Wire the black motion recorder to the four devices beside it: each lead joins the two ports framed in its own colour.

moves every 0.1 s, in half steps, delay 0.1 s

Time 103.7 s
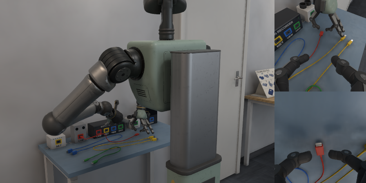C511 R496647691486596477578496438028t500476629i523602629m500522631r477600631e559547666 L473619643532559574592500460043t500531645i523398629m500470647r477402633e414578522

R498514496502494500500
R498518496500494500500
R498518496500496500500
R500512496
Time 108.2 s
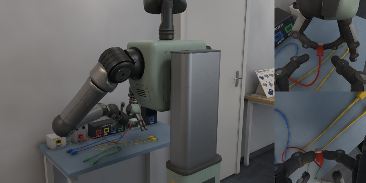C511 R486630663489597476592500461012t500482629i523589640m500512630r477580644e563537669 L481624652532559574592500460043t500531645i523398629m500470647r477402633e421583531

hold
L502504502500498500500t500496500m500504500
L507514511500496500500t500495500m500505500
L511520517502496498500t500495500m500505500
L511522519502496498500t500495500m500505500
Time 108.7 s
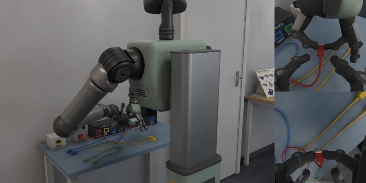C511 R486630663489596476592500461012t500482629i523589640m500512630r477578645e563537669 L482627654531558575592499462036t500528645i523398629m500474647r477402633e423585532

L507520515t500495500m500505500
L505514510t500495500m500505500
L504508504t500495500m500505500
Lt500495500m500505500
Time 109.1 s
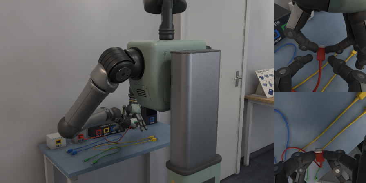C511 R486630663489596476592500461012t500482629i523589640m500512630r477578645e563537669 L483631657531558576593499463024t500522645i523398629m500480647r477402633e426586534

Lt500495500m500505500
Lt500495500m500505500
Lt500495500m500505500
Lt500495500m500505500
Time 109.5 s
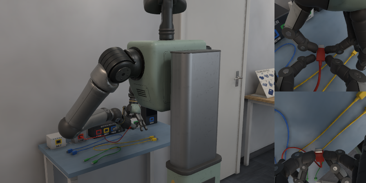C511 R486630663489596476592500461012t500482629i523589640m500512630r477578645e563537669 L483631657531558576593499463015t500518645i523398629m500485647r477402633e426586534

Lt500493497i500501501m500511495
Lt500478489i500504504m500533481r500498499
Lt500467479i500506505m500547464r500502501
Li500506505r500505504
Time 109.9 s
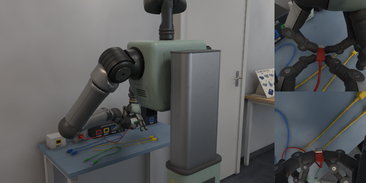C511 R486630663489596476592500461012t500482629i523589640m500512630r477578645e563537669 L483631657531558576593499463010t500515645i523399631m500487646r477402633e426586534

Lt500467480i500506505m500547464r500506505
Rt500502499m500497499 Lt500467479i500506505m500548461r500507505
Rt500501500m500499500 Lt500466479i500507505m500549460
Rt500499500m500501500 Lr500504503
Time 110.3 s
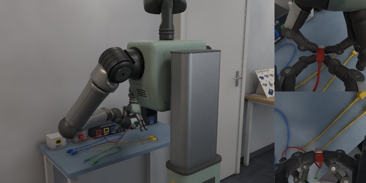C511 R486630663489596476592500461012t500482629i523589640m500512631r477578645e563537669 L483631657530558576593499463009t500514644i523406637m500487646r477409638e426586534

Lt500466478r500505503
Rt500499499m500501499 Li500504502
Rt500498500m500501500 Li500505503r500502501
Rt500495500i500501499m500506500r500502499 Li500505503r500502501
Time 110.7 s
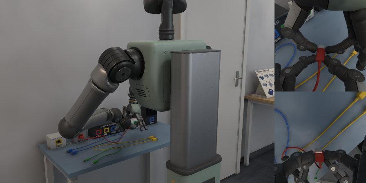C511 R486630663489596476592500461015t500481629i523589640m500514631r477578645e563537669 L483631657531558576593499463009t500514644i523413641m500487646r477414642e426586534

Rt500490501i500507495m500510500r500512494 Li500505503m500550459r500502501
Rt500490500i500506496m500511500r500517491
Rt500494500i500511491r500514492 L500498498
Rt500498500r500513491 Li500501500m500550458r500502501
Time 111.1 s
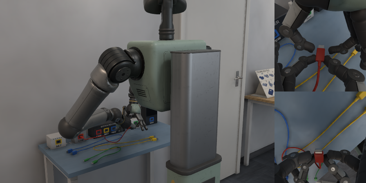C511 R486630663489596476592500461033t500472629i523593637m500523631r477590639e563537669 L483631657531558576593499463009t500514644i523418644m500487646r477416643e426586534

Ri500507494r500509493
Rt500501500i500505495r500507494
Ri500504497 Li500502501r500502501
Rr500502498
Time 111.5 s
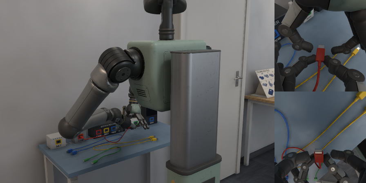C511 R486630663489596476592500461036t500472629i523602630m500526631r477600632e563537669 L483631657531558576593499463009t500514644i523419644m500487646r477418643e426586534

Rr500504496
R500494498r500504496
R502486500e498488502
R504470506e498468506
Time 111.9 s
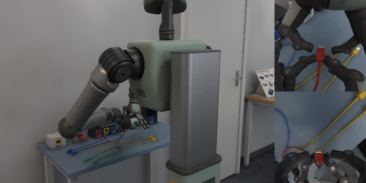C511 R486629663489596476592500461036t500472629i523603629m500526631r477600632e563536670 L483631657531558576593499463009t500514644i523421645m500487646r477419644e426586534

R505450510e499446508 L500498498500498500500
R509446513500510498500e508448507 L490500499500492500500
R511456509500524498500 L476506500500482500500
R516474507500548498500 L462510501500470500500e509514487
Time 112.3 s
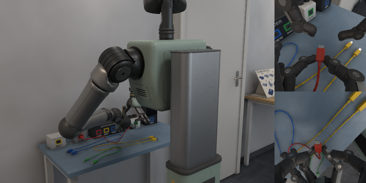C511 R488619666488597477588500453036t500472629i523603629m500526631r477599632e566527671 L480632657525558577595499470009t500514644i523421645m500487646r477419644e427587533

R517486507498572500500 L450512504500460500500e515516487
R522494506496588502500 L441516506500452500500e523518492
R522494506494594502500 L441516506500452502500e526518500
R522496506490596503500 L439516505500450502500e529518508
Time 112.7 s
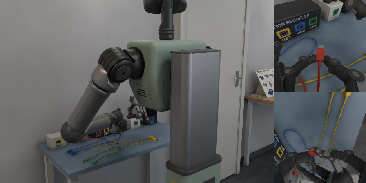C511 R492617668476596486545498411036t500472629i523603629m500526631r477599632e580530671 L468635659499558581600499501009t500514644i523421645m500487646r477419644e431591531

R519496507485596507500 L437516505500450500500e531514518
R519496507483596511500 L437516507500450500500e530510530
R522494506481594513500 L439518507500452500500e531508540
R522494506477592514500 L441516508500454502500e530504548
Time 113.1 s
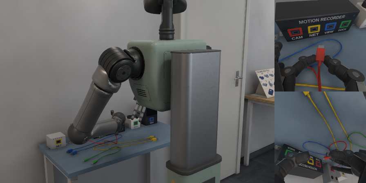C511 R496617670463593496477486404036t500472629i523603629m500526631r477599632e595534668 L454639661471559576593499537009t500514644i523421645m500487646r477419644e437593536

R519494507475592516500 L441514510500454502500e532498555
R520496505473588518500 L449512514500464500500
R520496505468586522500 L460512521500480500500
R520496505466588524500 L470508522500490502500
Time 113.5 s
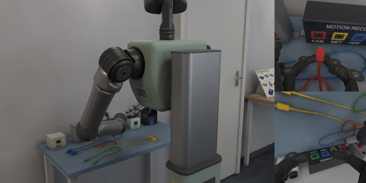C511 R500616673451587506426462444036t500472629i523603629m500526631r477599632e608536663 L443642664453559566581500559009t500514644i523421645m500487646r477419644e443593545

R520494505464584525500 L483502517
R520494505462584529500 L491500509
R522496506460582531500 L496500502
R520496503457578533500
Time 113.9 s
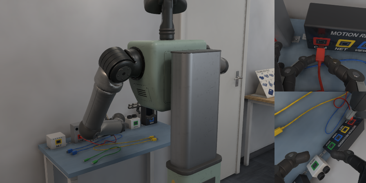C511 R504615675441579516421439509036t500472629i523603629m500526631r477599632e619537656 L440643667451558565580500560009t500514644i523421645m500487646r477419644e444593547

R520496505455576535500
R519494507453574539500
R520496505451572540500
R520496505449568542500
